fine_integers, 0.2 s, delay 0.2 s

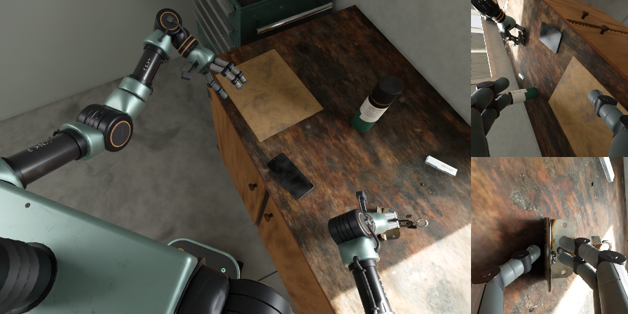R 406 -533 29, 42 -54 -73, 25 -70 67, 22, tips 0 -20 145, 12 19 146, -12 19 146. L 602 -17 166, -19 -82 -53, 12 52 -85, 99, tips 0 58 146, 12 -58 147, -12 -58 147. Camera 125 -215 829, 38 15 -91, 34 -94 -2
40573,-53279,2868,23723,5102,4134,2214,0,-2019,14532,1152,1926,14638,-1152,1884,14648,60204,-1703,16580,-3025,-26423,14558,9902,0,5845,14585,1152,-5768,14685,-1152,-5767,14702

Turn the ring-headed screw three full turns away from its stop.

39340,-51476,5346,23721,5110,4129,3849,0,-3156,14539,1152,3066,14665,-1151,3037,14635,60195,-1704,16586,-3023,-26409,14578,9941,0,5870,14580,1151,-5807,14679,-1151,-5805,14696
